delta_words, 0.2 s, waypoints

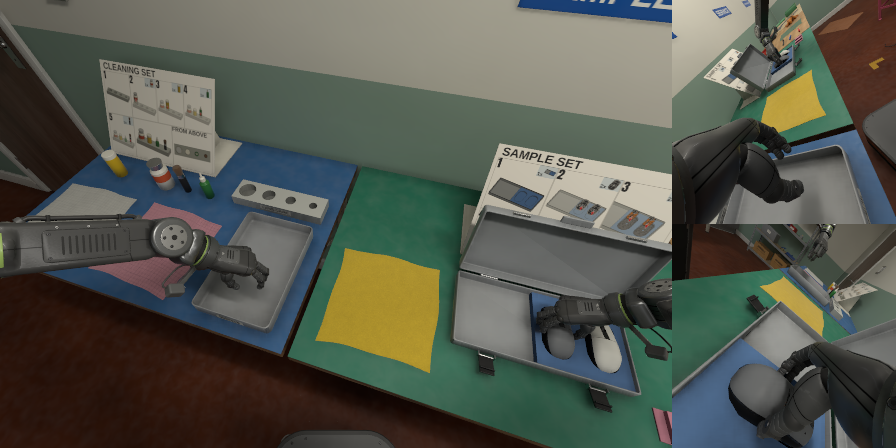R 493 694 237, 0 100 -5, -94 1 34, 53, tips 12 -1 105, 20 64 106, 5 64 104, -9 36 47, -18 35 43. L -188 600 303, 0 100 -1, -99 0 -17, 35, tips 13 -15 105, 20 -63 105, 5 -64 106, -8 -34 56, -18 -33 50. Base. Head 0 52. Camera 728, 0 79 61, 100 0 0

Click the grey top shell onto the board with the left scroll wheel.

R down 2 away 1 ccw 2 close 15t505511501i499493498m500496499r501499500l500500500 L right 0 tipaway 0t500500500i500500501m500500500r500500500l500501500 B500500500 E499500
